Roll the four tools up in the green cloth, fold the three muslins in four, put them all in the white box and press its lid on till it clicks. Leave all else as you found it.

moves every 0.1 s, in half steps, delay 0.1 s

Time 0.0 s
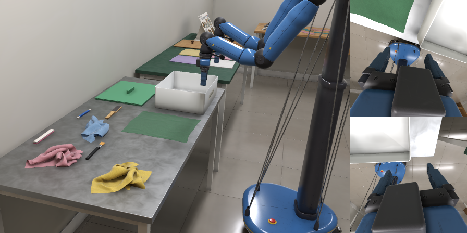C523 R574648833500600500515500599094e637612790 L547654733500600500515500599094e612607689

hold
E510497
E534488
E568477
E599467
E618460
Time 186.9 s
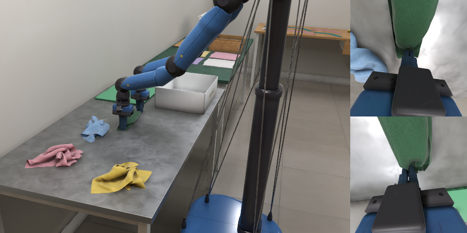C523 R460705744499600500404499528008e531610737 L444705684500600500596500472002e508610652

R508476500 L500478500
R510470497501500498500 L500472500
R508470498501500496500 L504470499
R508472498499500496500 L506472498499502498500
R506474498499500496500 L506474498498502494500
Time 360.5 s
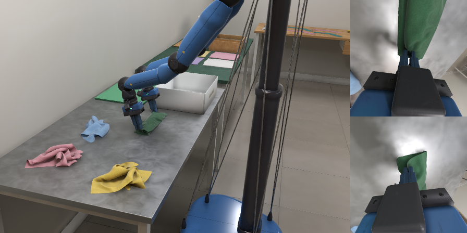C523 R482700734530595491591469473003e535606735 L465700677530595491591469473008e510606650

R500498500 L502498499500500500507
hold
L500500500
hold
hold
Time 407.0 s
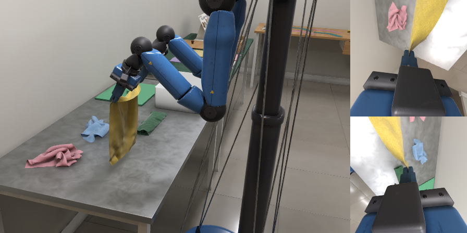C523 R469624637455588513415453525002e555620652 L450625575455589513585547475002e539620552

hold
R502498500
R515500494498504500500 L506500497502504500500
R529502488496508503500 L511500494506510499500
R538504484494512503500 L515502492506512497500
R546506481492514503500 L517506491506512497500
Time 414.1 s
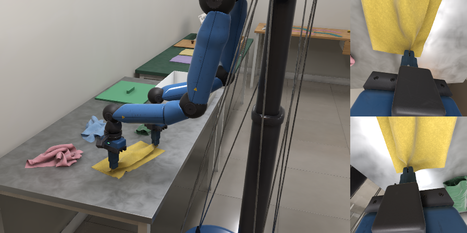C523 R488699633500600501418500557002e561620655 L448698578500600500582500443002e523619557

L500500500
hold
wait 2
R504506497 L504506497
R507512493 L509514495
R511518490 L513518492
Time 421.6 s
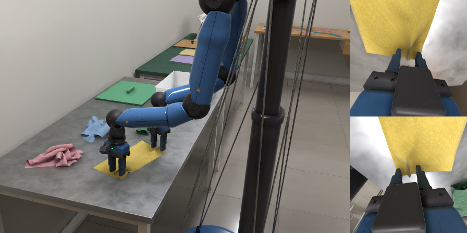C523 R491701631500600500418500557040e563620655 L452701576500600500582500443040e525620556

R496450503 L498448502
R496446503 L496446503
R498450502 L496450503
R498462502502502500500 L496462503500502500500
R498476500 L498476502
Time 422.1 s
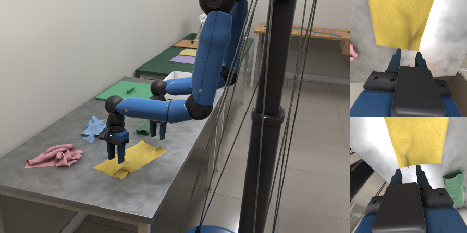C523 R490688631500600500418500558040e565620656 L451688576500600500582500443040e528620555

R498486500500500500500 L500488500
L500496500
hold
hold
R488498502500492500500 L508496501500492500500
R476494502500484500497 L516492502500484500497
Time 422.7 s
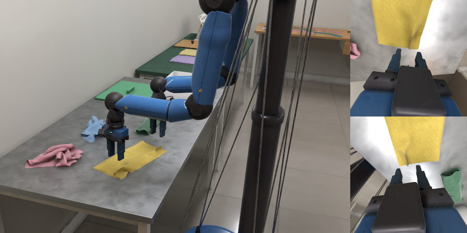C523 R490685632500600500418500558040e565620656 L451686576500600500581500442040e528620555

R468492503500480500500 L523492503500480500500
R462490504500476500500 L527492504500476500500
R458488504500472500500 L531490506500470500500
R456488504500468500500 L533488507500468500497
R454488503500466502497 L534488509500466500500
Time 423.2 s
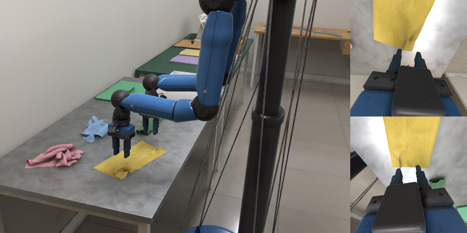C523 R481683632500600500408500540037e557620654 L457683577500600500592500461037e534620554

R454488503500464502495 L532490509500464498500
R456488501500464500500 L530490512500464498500
R459490498500466500500 L528490512500466500497
R465492497500466500500 L522492513500466500500
R471492496500468500500 L518494515500468500500
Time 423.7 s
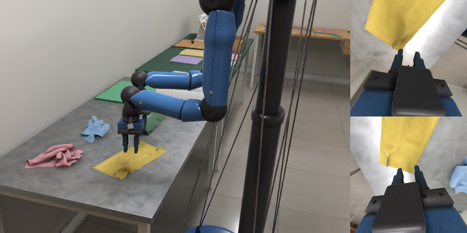C523 R468680633500600500400500507032e546618652 L466680580500600500600500494031e540620551

R475492492500468502500 L515494518500468500500
R478494489500468502500 L511494519500468500500
R480496487500468500500 L509494521500468500500
R480496485500466500500 L509496523502466500500
R479494481500464500500 L510496525502464500500
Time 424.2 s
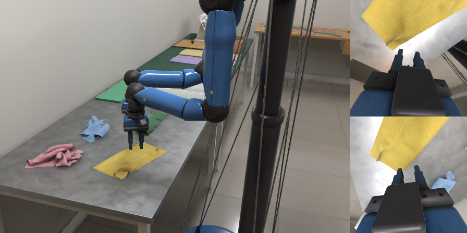C523 R461679630500600500403500475032e539616650 L470679585500600499597500525031e541620550

R481494479500462500500 L510496527500462500500
R481496479500462500500 L510496529500462500500
R481498479500464500500 L510496527500464500500
R481496479500466500500 L510496525500466500500
R483496480500468500500 L510496525500468500500
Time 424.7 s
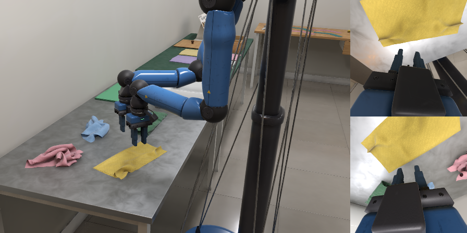C523 R455678624500600500418500443032e532613647 L473678593500600499582501558031e540620550

R485496480500470502500 L509498523502470500500
R487496482500472502500 L509498521502472500500
R490496485500478500500 L507498519500478500500
R492498487500482500500 L504498516500482500500
R495498491500486500500 L503498510500486500500
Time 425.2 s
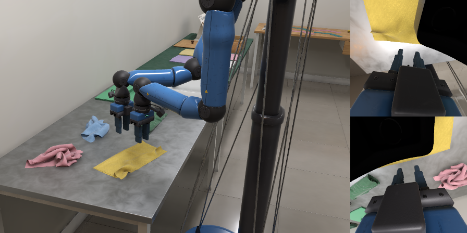C523 R452677619500600500437500422032e527611644 L475677599500600499563501578031e539620551

R495498495500492500500 L503498506500492500500
hold
hold
hold
R502504500 L500504500
R500516500e500516500 L500516500e500516500
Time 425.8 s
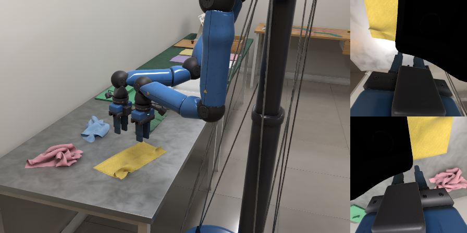C523 R450677618500600500443500418032e526610643 L475677601500600499557501582031e538620551

R500532500e500534500 L500532500e500534500
R500544500e500542500 L500544500e500542500
R500548500e500540500 L500548500e500540500
R500544500e500538500 L500544500e500540500
R500540500e500540500 L500540500e500540500
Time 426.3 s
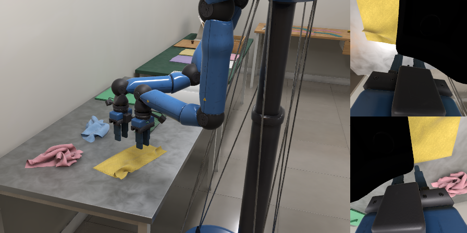C523 R451687618500600500442500418032e526618643 L475686601500600499558501582031e538628551

R500540500e500540500 L502540500e500540500
R500532500e500540500 L502532500e500540500
R500516500e502532502 L500518500e498532500
hold
hold
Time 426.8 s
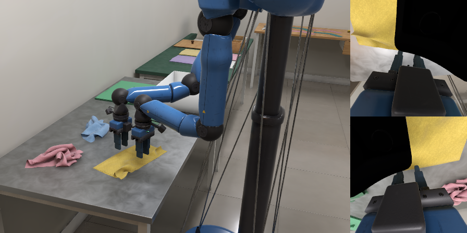C523 R450696618500600500442500418032e526629643 L475696601500600499558501582031e538639551

hold
hold
R500502500
R500512500 L500510500
R502522500 L502522500
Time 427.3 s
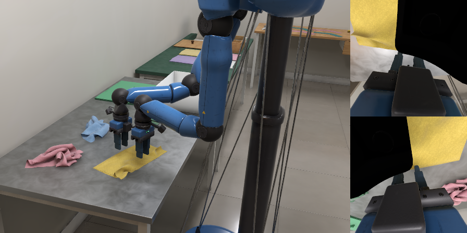C523 R451696618500600500442500418032e526629643 L475696601500600499558501582031e538639551

R502530500 L502530500502500498500
R502534500 L502532500
R500528500 L502528500
R500520500498498500500 L502520500
R500510500 L502510500
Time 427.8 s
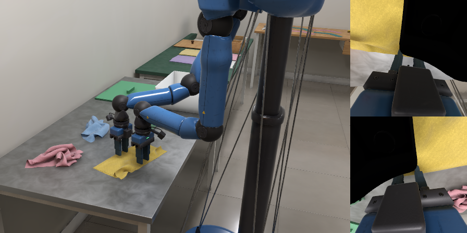C523 R451704618500600500442500418032e525628643 L476703600501600500558500582031e538639551

R500502500500500500497 L500502500
hold
hold
R500500500500500500490
hold
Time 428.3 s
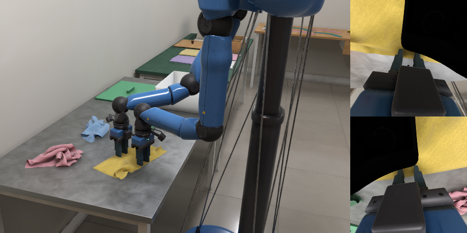C523 R451705618500600500443500418029e525628643 L476705600501600500558500582031e538639551

R500500500500500500510
hold
hold
hold
R500500500500500500497 L500502500
R500502500500500500490 L500504500
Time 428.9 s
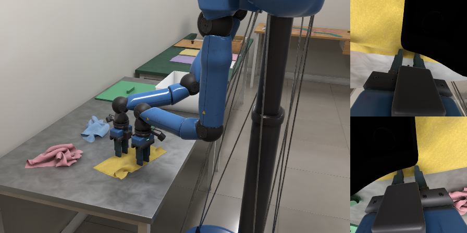C523 R451705618500600500443500418032e525628643 L476705600501600500558500582031e538639551

R500502500500500500490 L500504500
R502502500500500500490 L500504500500498500490
R502504500 L502506500500498500490
R500504500500500500490 L502504500500500500490
R500504500500500500490 L502504498500502500490
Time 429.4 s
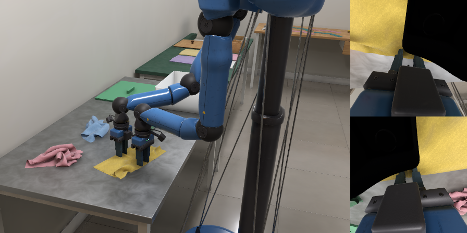C523 R451705618500600500443500418022e525628643 L476705601500600500557500582029e538639551

R500504502500500500494 L500506498500500500490
R500504502500500498494 L500504500500500498490
R500504500500500498494 L500504500500500498492
L500506498500500500494
R500504500500500500495 L502504498500500500494
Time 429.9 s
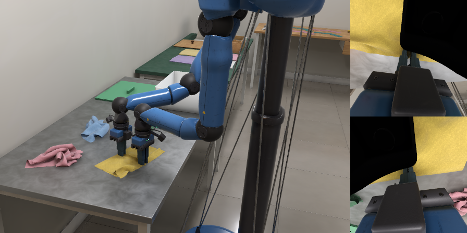C523 R451705618500600500443500418003e524628643 L476705601500600500557500582012e538639551

L502504498500500500494
hold
L500506500500500498495
hold
L502504498
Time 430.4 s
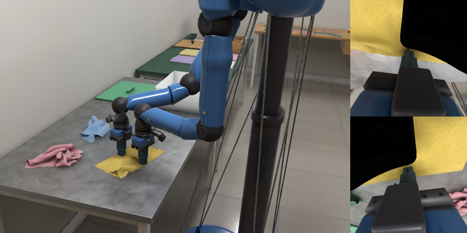C523 R451705618500600500443500418002e524628643 L476705601500600501557499582003e538639551

L502504498
hold
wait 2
R500492502 L500492500
R500478502 L500478500
R500464502 L500464500
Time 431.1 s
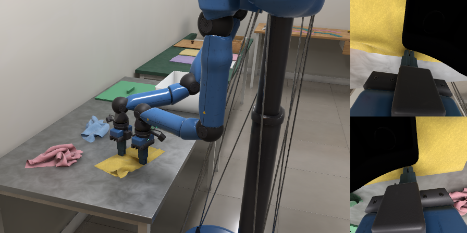C523 R451705618500600500443500418002e525628643 L476705600501600500557499582002e538639551

R502456500 L502456498498500500500
R502454500500502500500 L502454498
R500456500 L502456500
R500466500 L500466500
R500478500 L498478500
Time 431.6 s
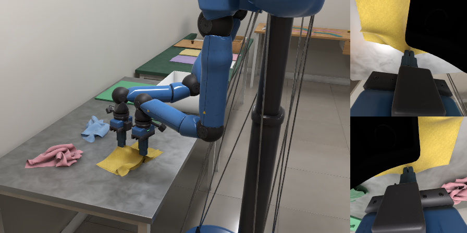C523 R451693618500600500442500418002e527629643 L476693600500600500557500582002e538639551

R500488500 L498488500
hold
hold
R500500500
R500498500 L502498500
R500488500 L502488500
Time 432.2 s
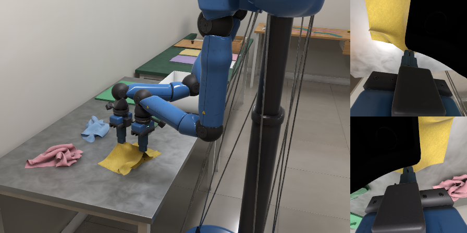C523 R451690618500600500442500418002e527629643 L476690600501600500557500582002e538639551

R500474500 L500476500500500502500
R498464500502500502500 L500464500
R498460500 L502460500
R500466500 L502466500
R500476500 L502476500
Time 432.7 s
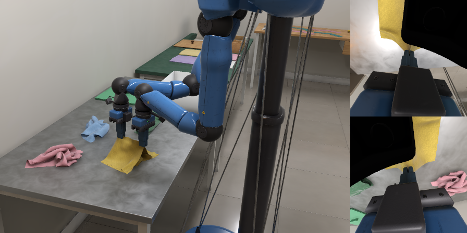C523 R451683618499600500442500418002e527629643 L476683600499600500557500582002e538639551

R500488500
L500498500
hold
hold
R495514493 L495514493
